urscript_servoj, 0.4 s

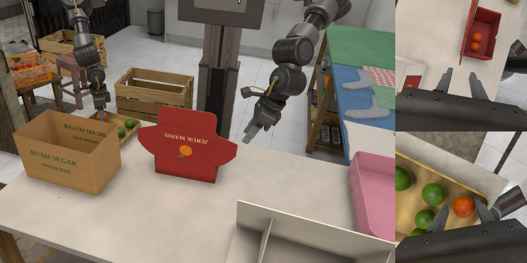R joints 61 55 -104 90 -52 -16 1, 415 -433 797, 0 0 -100, -87 -50 0, 60. L joints 95 18 -129 59 -40 37 -125, 662 190 1000, -2 -37 -93, -100 0 2, 40. Torso joints 864. Base. Camera 1446 167 1533, -81 -14 -57, -21 98 6
servoj([1.0673, 0.9666, -1.8153, 1.5732, -0.9027, -0.2760, 0.0209]) # right
rq_move(116) # right
servoj([1.6538, 0.3220, -2.2465, 1.0367, -0.7026, 0.6453, -2.1806]) # left
rq_move(163) # left
set_torso([0.864])
set_base([0.000, 0.000, 0.0000])

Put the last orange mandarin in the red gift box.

servoj([1.0604, 0.9617, -1.8156, 1.5632, -0.8941, -0.2756, 0.0154]) # right
servoj([1.6538, 0.3216, -2.2467, 1.0357, -0.7027, 0.6462, -2.1807]) # left
set_base([0.000, 0.000, 0.0003])
